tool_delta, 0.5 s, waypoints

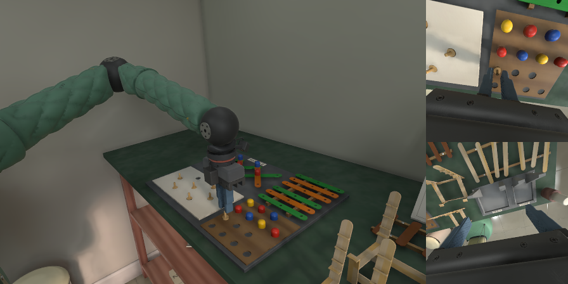R 345 168 147, 0 100 0, 55 0 -84, 110. L 0 374 566, 0 100 0, 55 0 -84, 16. Base. Camera 422, -3 34 94, 100 9 0

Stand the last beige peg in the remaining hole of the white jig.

R500500500 L499502515 B500500500
